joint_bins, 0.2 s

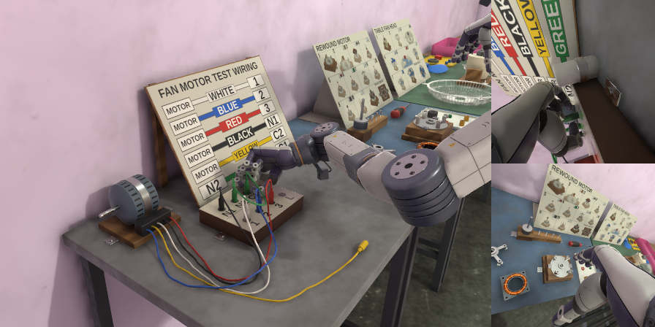R joints 101 15 -86 104 -115 93 -92, 519 43 1073, 0 0 -100, 100 0 0, 96, tips 15 -12 123, 21 106 124, 4 106 125, -13 107 122, -28 104 102. L joints 5 58 -12 88 -12 -81 23, 435 699 845, -42 77 -48, -87 -49 -3, 12, tips 15 -29 105, 17 -67 108, 7 -44 66, -10 -42 58, -22 -40 52. Torso joints 678. Camera -381 954 1326, 86 -27 -43, -30 -95 0

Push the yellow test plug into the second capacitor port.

128 128 128 128 128 128 128 255 128 128 128 128 128 128 128 128 128 128 128 128 128 128 128 128 128 128 129 128 127 127 35 128 127 128 128 129 128 127 129 130 128 130 129 127 127 129 128
